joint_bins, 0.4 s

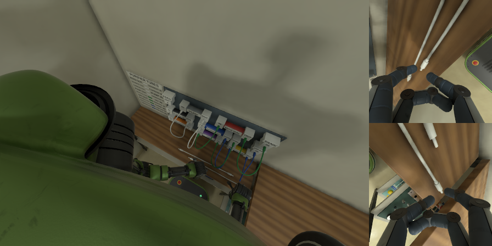R joints 7 -26 92 -5 -74 26, 289 -301 800, 43 -39 -82, 74 -36 56, 0, tips 0 -1 141, 12 35 147, -12 -21 98. L joints -53 -14 85 4 -77 84, 289 72 807, 45 38 -81, -72 -38 -58, 0, tips 0 1 141, 12 -34 147, -12 21 98. Torso joints 806. Base. Camera 88 32 1795, 43 24 -87, 49 -87 0

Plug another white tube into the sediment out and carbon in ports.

124 137 116 128 132 136 0 128 128 128 128 128 128 128 128 128 139 137 112 127 133 120 0 128 128 128 128 128 128 128 128 128 128 128 128 128
